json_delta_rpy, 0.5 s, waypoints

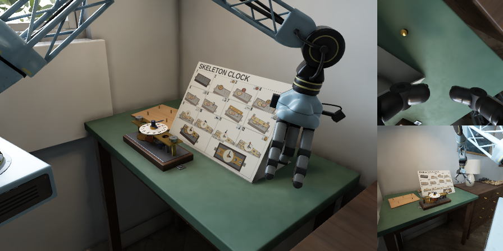R 583 -458 123, -7 17 -98, -93 -37 1, 26, tips 0 -26 158, 30 125 157, 0 23 160, -30 125 157. Base. Camera -81 -659 494, 74 54 -40, 59 -80 0

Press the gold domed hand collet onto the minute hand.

{"arm": {"position": {"x": 88.2, "y": -21.8, "z": -66.0}, "rotation": {"roll": 1.6, "pitch": 0.4, "yaw": -6.1}, "thumb": {"thumb_x": 0.0, "thumb_y": 0.1, "thumb_z": 0.1}, "index": {"index_x": 0.0, "index_y": 0.0, "index_z": 0.2}, "middle": {"middle_x": 0.0, "middle_y": 0.1, "middle_z": -0.5}, "ring": {"ring_x": 0.0, "ring_y": 0.3, "ring_z": -0.4}}, "base": {"forward": -0.2, "left": 0.0, "turn_left": 0.0}}
